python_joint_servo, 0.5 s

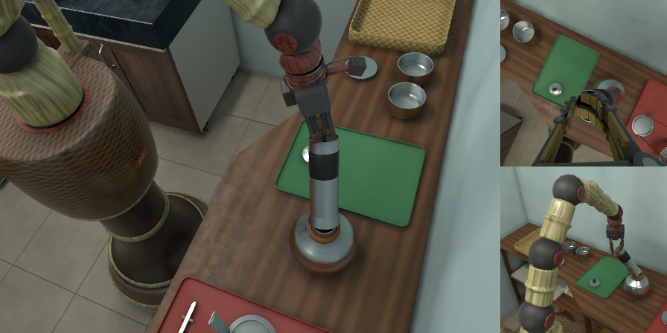R joints -1 29 7 96 5 37 155, 685 35 293, 18 5 -98, 39 -92 2, 30. Torso joints 351. Base. Camera 766 -428 930, -27 47 -84, 94 31 -13
arm.servo_j([-0.023, 0.504, 0.130, 1.677, 0.087, 0.652, 2.697])
arm.gripper.move(0.030)
torso.move(0.351)
base.move(0.000, 0.000, 0.000)

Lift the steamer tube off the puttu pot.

arm.servo_j([-0.128, 0.516, 0.283, 1.784, 0.382, 0.307, 2.402])
arm.gripper.move(0.034)
torso.move(0.350)
base.move(0.000, -0.001, -0.002)
